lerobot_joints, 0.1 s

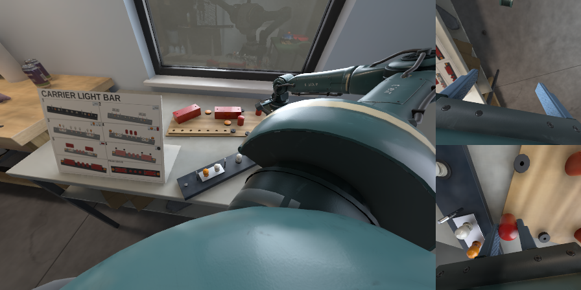R joints 66 112 -89 96 -83 68 -85, 219 -627 41, 0 -1 -100, 92 -38 0, 32. L joints 124 42 -108 88 114 -97 44, 482 231 285, 0 0 -100, 0 100 0, 110. Torso joints 345. Base. Head -52 46. Camera 79 -63 475, 43 -55 -72, -78 -62 0
{"right_j1.pos": 65.9, "right_j2.pos": 112.2, "right_j3.pos": -89.4, "right_j4.pos": 96.2, "right_j5.pos": -83.4, "right_j6.pos": 67.6, "right_j7.pos": -84.8, "right_grip.pos": 29, "left_j1.pos": 123.9, "left_j2.pos": 42.2, "left_j3.pos": -107.8, "left_j4.pos": 88.3, "left_j5.pos": 114.4, "left_j6.pos": -96.6, "left_j7.pos": 43.6, "left_grip.pos": 100, "t1.pos": 345.4, "forward.pos": 0.0, "left.pos": 0.0, "turn_left.pos": 0.0, "pan.pos": -51.5, "tilt.pos": 45.8}

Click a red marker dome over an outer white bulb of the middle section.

{"right_j1.pos": 67.7, "right_j2.pos": 112.8, "right_j3.pos": -89.1, "right_j4.pos": 96.5, "right_j5.pos": -83.9, "right_j6.pos": 69.6, "right_j7.pos": -84.8, "right_grip.pos": 22, "left_j1.pos": 123.9, "left_j2.pos": 42.2, "left_j3.pos": -107.8, "left_j4.pos": 88.4, "left_j5.pos": 114.4, "left_j6.pos": -96.6, "left_j7.pos": 43.7, "left_grip.pos": 100, "t1.pos": 345.5, "forward.pos": 0.1, "left.pos": -0.1, "turn_left.pos": 0.0, "pan.pos": -51.5, "tilt.pos": 45.8}
